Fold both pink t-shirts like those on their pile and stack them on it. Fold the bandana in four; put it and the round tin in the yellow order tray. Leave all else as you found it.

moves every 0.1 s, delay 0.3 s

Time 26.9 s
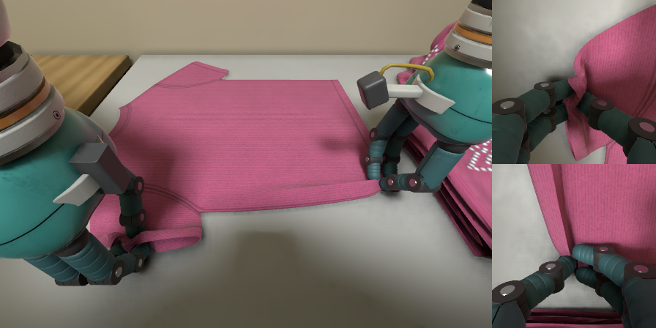C549 R545549295500600500499500600000t500493646i512507647m488508647e608453281 L470550270500600500499500600000t500510645i512493647m488495647e404461285 E500549

Ri500499500 L499502501t500469481i500523485m500523485
Rt500513494i500490496m500492496 Lt500470482i500523486
Rt500524487i500482491m500484491
Rt500531480i500476487m500478487
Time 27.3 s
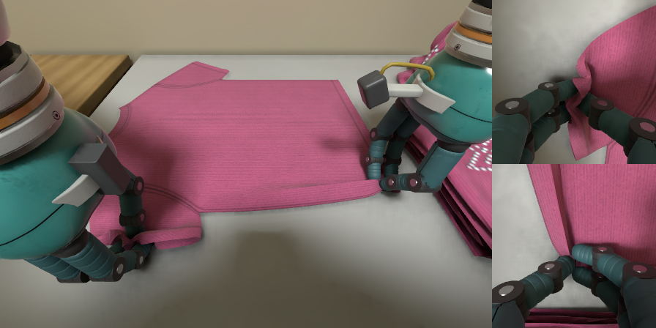C549 R545549295500600500499500600000t500492646i512506647m488505647e608453281 L470550270500600500499500600000t500510645i512496647m488497647e404461285 E500549

Rt500528481
Rt500521485
Rt500518487i500488493
hold
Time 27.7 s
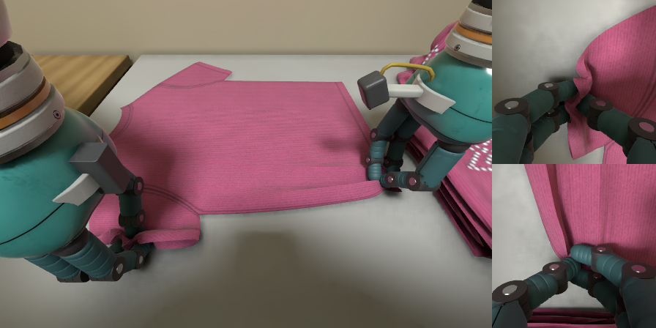C549 R545549295500600500499500600000t500502642i512502646m488499644e608453281 L470550270500600500499500600000t500509645i512497646m488497647e404461285 E500549

L500502499
Ri500487492
Rt500518487m500482490
R500499500
R500497500
R500495500t500518487
R500494500i500486492m500483490
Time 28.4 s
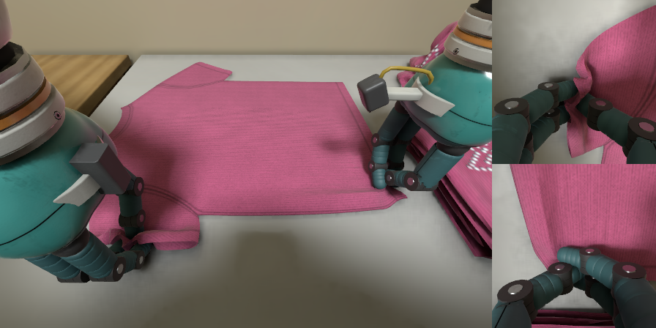C549 R546550294500600500499500600000t500505641i512494642m488498643e608454281 L470550270500600500499500600000t500509645i512497647m488497647e404461285 E500549

R500494500t500518488
hold
R500499500i500485491m500483490
hold
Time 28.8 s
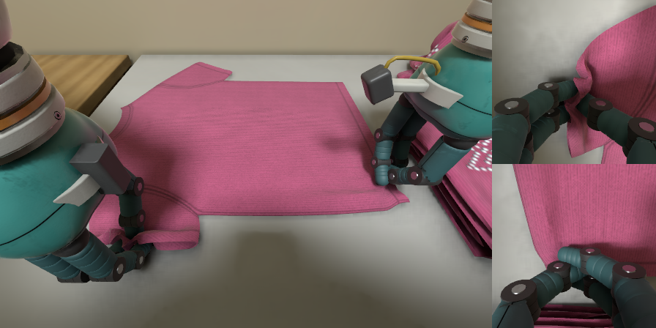C549 R546547294500600500499500600000t500507640i512494643m488497643e608452280 L470550270500600500499500600000t500509645i512497647m488497647e404461285 E500549

Rt500488505i500509503m500507503
hold
Rt500487505i500509503m500508503
R500500499501500500500t500482504i500517503m500516503
R499500497t500472505i500526504m500523503
